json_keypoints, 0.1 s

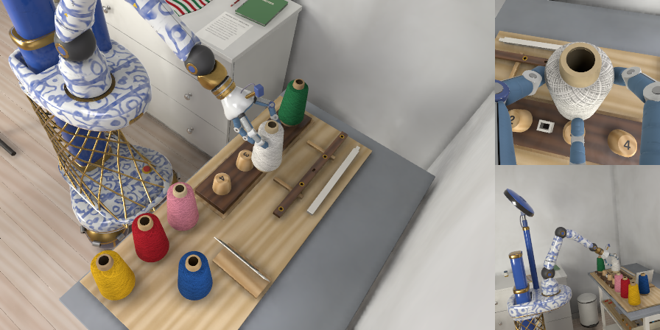R 667 139 1019, 76 18 -62, -10 -92 -39, 79, tips 0 -42 147, 37 25 148, -47 27 146. Base. Camera 1001 -424 1794, -32 48 -82, 76 65 8
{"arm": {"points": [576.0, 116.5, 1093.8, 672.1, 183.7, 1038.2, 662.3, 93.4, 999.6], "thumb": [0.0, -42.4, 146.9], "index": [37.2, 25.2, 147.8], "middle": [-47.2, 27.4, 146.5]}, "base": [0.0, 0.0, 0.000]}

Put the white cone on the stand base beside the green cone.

{"arm": {"points": [553.2, 155.3, 1108.5, 642.8, 223.8, 1050.0, 641.2, 146.7, 1017.3], "thumb": [0.0, -29.3, 144.5], "index": [24.2, 8.6, 144.4], "middle": [-46.5, 26.6, 146.5]}, "base": [-0.1, 0.0, 0.000]}
